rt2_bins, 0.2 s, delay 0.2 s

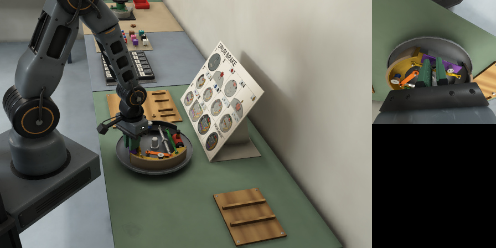R 323 -99 71, -1 0 -100, 12 99 0, 12. Base. Camera -394 -749 807, 70 44 -56, 57 -82 7

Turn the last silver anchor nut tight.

0 128 128 128 128 128 144 182 128 128 128
